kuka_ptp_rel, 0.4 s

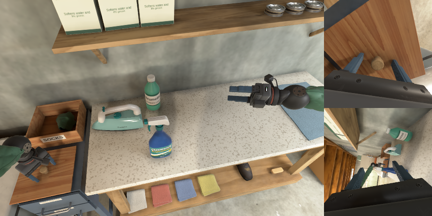R joints 90 68 -101 135 153 -1 173, 612 -90 316, 36 92 -14, 36 -28 -89, 80. L joints 85 94 -108 104 85 -68 66, 535 736 10, 0 0 -100, -82 57 0, 80. Torso joints 756. Base. Camera 124 222 804, 68 -6 -73, -11 -99 -2

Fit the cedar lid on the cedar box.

L: PTP_REL {A1 -0.03, A2 0.03, A3 0.01, A4 -0.01, A5 0.11, A6 -0.04, A7 -0.08}
L: GRIP(40.2)
